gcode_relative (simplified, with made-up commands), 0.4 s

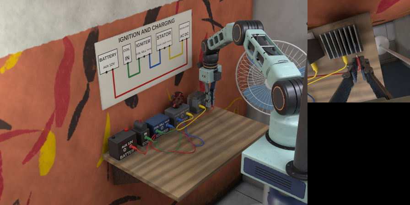R 601 -341 52, 0 0 -100, 1 -100 0, 10. Base. Camera -481 1093 986, 63 -62 -46, -72 -70 -5

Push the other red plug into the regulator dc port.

G91 G1 X1.9 Y0.6 Z0.3 A0.0 B0.0 C0.0 S0.0
